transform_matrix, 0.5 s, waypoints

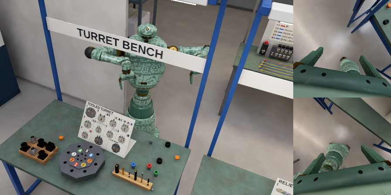R 366 -139 273, 15 14 -98, 39 -92 -7, 110. L 338 438 330, 31 10 -94, 30 -95 0, 110. Base. Camera 2045 -111 1511, -78 6 -63, 2 100 7
right matrix: 0.909 0.389 0.150 0.366 0.370 -0.918 0.140 -0.139 0.193 -0.071 -0.979 0.273; gripper: 0.110
left matrix: 0.902 0.299 0.313 0.338 0.281 -0.954 0.101 0.438 0.329 -0.003 -0.944 0.330; gripper: 0.110
base: 0.000 0.000 0.000

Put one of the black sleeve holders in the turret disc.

right matrix: 0.964 0.265 0.006 0.331 0.265 -0.964 0.004 -0.166 0.007 -0.002 -1.000 0.252
left matrix: 0.902 0.298 0.312 0.338 0.281 -0.954 0.101 0.438 0.328 -0.003 -0.945 0.330
